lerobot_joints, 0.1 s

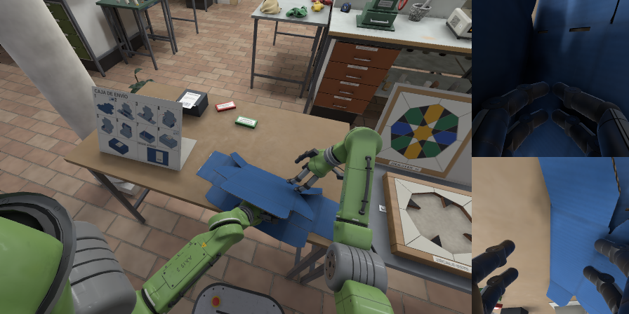R joints 3 -1 56 59 80 -136 -108, 553 -110 66, 11 45 -89, -97 24 0, 89, tips 18 -48 147, 18 58 145, -18 48 147, -18 -48 146. L joints -33 -64 74 83 5 -47 41, 444 -11 29, 72 -36 -59, -65 -5 -76, 3, tips 18 9 146, 18 -9 147, -18 -9 147, -18 9 147. Torso joints 643. Base. Camera 101 16 684, 60 14 -78, 22 -97 0
{"right_j1.pos": 3.2, "right_j2.pos": -1.1, "right_j3.pos": 56.3, "right_j4.pos": 59.0, "right_j5.pos": 79.6, "right_j6.pos": -136.0, "right_j7.pos": -107.8, "right_grip.pos": 71, "right_thumb_x.pos": 18.5, "right_thumb_y.pos": -47.9, "right_thumb_z.pos": 147.0, "right_index_x.pos": 18.4, "right_index_y.pos": 57.6, "right_index_z.pos": 144.5, "right_middle_x.pos": -18.4, "right_middle_y.pos": 47.9, "right_middle_z.pos": 146.6, "right_ring_x.pos": -18.4, "right_ring_y.pos": -48.2, "right_ring_z.pos": 146.3, "left_j1.pos": -32.5, "left_j2.pos": -64.3, "left_j3.pos": 74.2, "left_j4.pos": 83.2, "left_j5.pos": 4.8, "left_j6.pos": -46.5, "left_j7.pos": 40.9, "left_grip.pos": 2, "left_thumb_x.pos": 18.4, "left_thumb_y.pos": 9.4, "left_thumb_z.pos": 146.4, "left_index_x.pos": 18.4, "left_index_y.pos": -9.4, "left_index_z.pos": 146.5, "left_middle_x.pos": -18.4, "left_middle_y.pos": -9.5, "left_middle_z.pos": 146.7, "left_ring_x.pos": -18.4, "left_ring_y.pos": 9.3, "left_ring_z.pos": 147.3, "t1.pos": 643.2, "forward.pos": 0.0, "left.pos": 0.0, "turn_left.pos": 0.0}

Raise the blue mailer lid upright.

{"right_j1.pos": 3.5, "right_j2.pos": 2.5, "right_j3.pos": 54.6, "right_j4.pos": 56.9, "right_j5.pos": 78.9, "right_j6.pos": -134.8, "right_j7.pos": -108.6, "right_grip.pos": 94, "right_thumb_x.pos": 18.5, "right_thumb_y.pos": -47.6, "right_thumb_z.pos": 146.6, "right_index_x.pos": 18.4, "right_index_y.pos": 87.6, "right_index_z.pos": 135.5, "right_middle_x.pos": -18.4, "right_middle_y.pos": 48.2, "right_middle_z.pos": 146.4, "right_ring_x.pos": -18.4, "right_ring_y.pos": -48.1, "right_ring_z.pos": 146.4, "left_j1.pos": -32.1, "left_j2.pos": -62.9, "left_j3.pos": 72.1, "left_j4.pos": 81.4, "left_j5.pos": 4.4, "left_j6.pos": -43.3, "left_j7.pos": 39.9, "left_grip.pos": 3, "left_thumb_x.pos": 18.4, "left_thumb_y.pos": 9.4, "left_thumb_z.pos": 146.7, "left_index_x.pos": 18.4, "left_index_y.pos": -10.5, "left_index_z.pos": 146.9, "left_middle_x.pos": -18.4, "left_middle_y.pos": -9.4, "left_middle_z.pos": 147.0, "left_ring_x.pos": -18.4, "left_ring_y.pos": 48.8, "left_ring_z.pos": 151.0, "t1.pos": 642.0, "forward.pos": -0.1, "left.pos": 0.0, "turn_left.pos": 0.0}
